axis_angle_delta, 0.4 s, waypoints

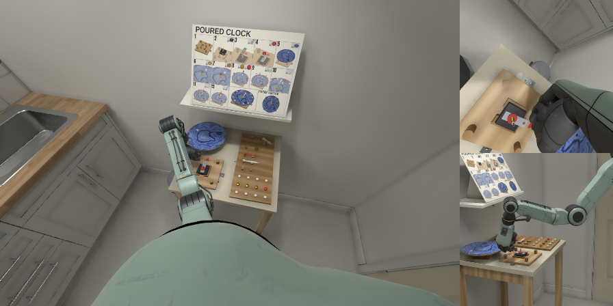R 667 -26 70, -23 -67 -71, 53 52 -66, 0, tips 28 54 97, 27 56 144, 6 52 136, -14 53 133. Base. Head -17 53. Camera 101 -22 822, 58 -18 -80, -30 -96 0

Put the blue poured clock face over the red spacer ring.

position: 2.8 0.7 -0.5; rotation: 0.06 0.28 0.96 31.5; thumb: 0.1 0.0 0.0; index: 0.0 -0.3 -0.2; middle: 0.0 0.2 0.3; ring: -0.1 0.3 0.4
base: 0.0 0.0 0.0
head: 0.1 0.0
